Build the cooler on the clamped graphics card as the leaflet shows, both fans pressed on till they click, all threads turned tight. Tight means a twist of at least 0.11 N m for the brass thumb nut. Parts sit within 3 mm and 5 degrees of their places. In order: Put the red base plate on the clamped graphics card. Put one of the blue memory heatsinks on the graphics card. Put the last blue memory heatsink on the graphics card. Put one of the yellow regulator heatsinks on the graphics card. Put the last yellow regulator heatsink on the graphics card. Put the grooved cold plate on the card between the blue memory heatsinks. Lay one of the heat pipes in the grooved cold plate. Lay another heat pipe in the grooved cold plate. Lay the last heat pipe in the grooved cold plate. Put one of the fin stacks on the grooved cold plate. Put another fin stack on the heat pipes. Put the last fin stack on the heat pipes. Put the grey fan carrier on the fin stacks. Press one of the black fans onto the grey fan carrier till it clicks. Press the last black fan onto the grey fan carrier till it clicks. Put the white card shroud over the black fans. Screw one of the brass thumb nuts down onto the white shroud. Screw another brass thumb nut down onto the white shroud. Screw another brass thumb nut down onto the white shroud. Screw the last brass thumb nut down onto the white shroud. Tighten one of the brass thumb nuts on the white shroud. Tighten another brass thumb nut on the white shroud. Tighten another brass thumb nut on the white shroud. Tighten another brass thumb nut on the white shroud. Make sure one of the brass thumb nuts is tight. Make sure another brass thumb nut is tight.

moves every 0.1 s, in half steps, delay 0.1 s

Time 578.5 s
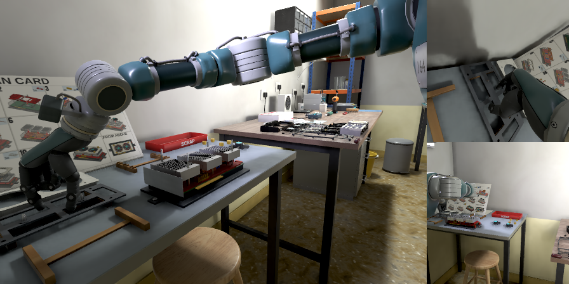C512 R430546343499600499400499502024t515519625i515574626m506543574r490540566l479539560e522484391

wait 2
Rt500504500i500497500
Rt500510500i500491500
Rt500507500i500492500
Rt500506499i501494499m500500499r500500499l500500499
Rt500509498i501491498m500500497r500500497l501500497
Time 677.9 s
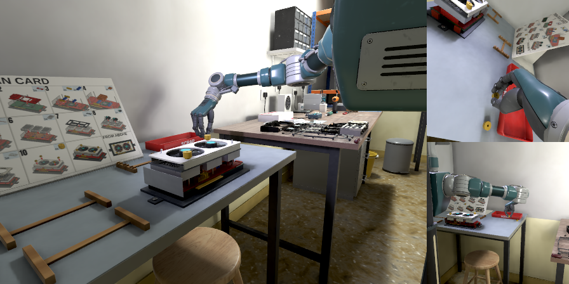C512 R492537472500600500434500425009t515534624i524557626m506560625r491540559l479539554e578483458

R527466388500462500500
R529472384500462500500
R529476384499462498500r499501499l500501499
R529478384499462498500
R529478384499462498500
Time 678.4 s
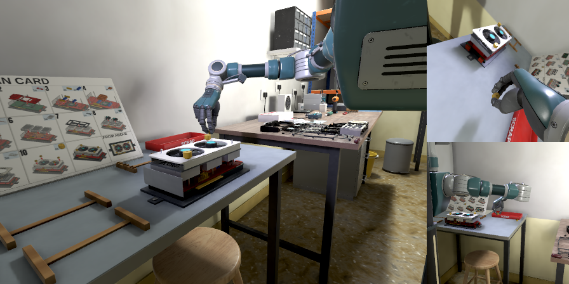C512 R499530444500600501462501408009t515534624i524557626m506560625r490541557l479541552e584480458

R529476384499462498500t501511497r500501499l500501499
R529476384499462498500e491492502
R528476383497462500500e486496502
R528476383498462501500e477500501
R528478383497462500500t501509497i499496498m500495498r500501500
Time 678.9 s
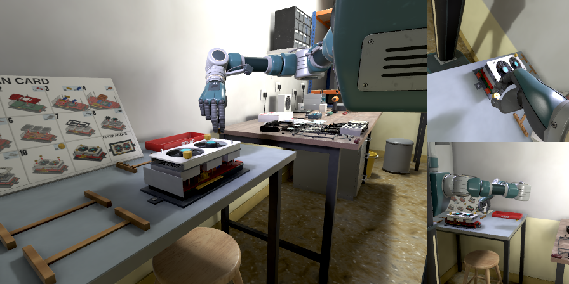C512 R506525416500600500494500400009t515534624i524557626m506560625r490542556l478542551e582480458

R527480391500466500500t501508498
R524486400500468500500t501509497
R520494419500474500500t501511497i499495499
R514504446499482498500t501508498i499496499m500496498
R509508471499490498500
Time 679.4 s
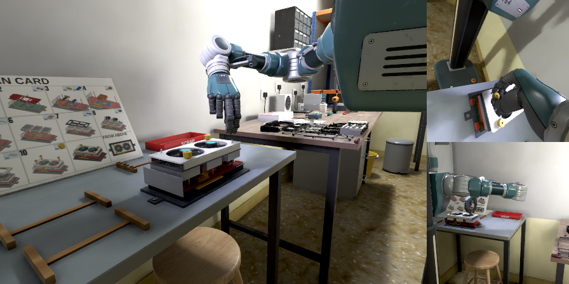C512 R511522394500600501519501402010t515534624i524558626m506560625r490543556l478542551e572482458

hold
hold
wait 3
R500500497
R497502497
hold
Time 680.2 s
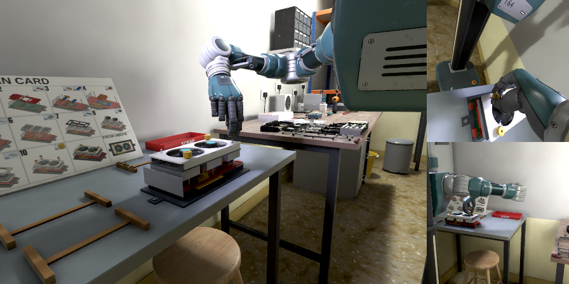C512 R512523393500600500521500402010t515534624i523557625m506560625r490543556l478542551e571482457

R500500497
hold
hold
hold
R503502497
R504508499498500501500
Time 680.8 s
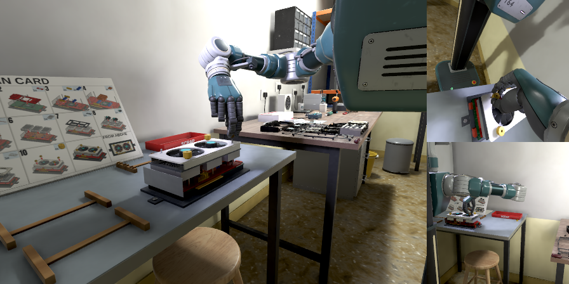C512 R512524393500600500521500402010t515534624i523557625m506560625r490543556l478542551e571483457

R504510499
R504510499
R502510499
R500510497
R500510497
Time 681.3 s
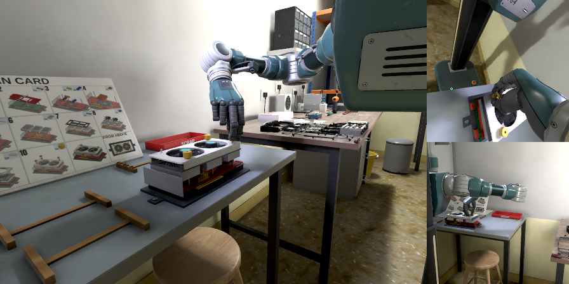C512 R512526393500600499521499402010t515534624i523557625m506560625r490543556l478542551e572484457

R500510497
hold
R500498497t500509497m500496499
hold
hold
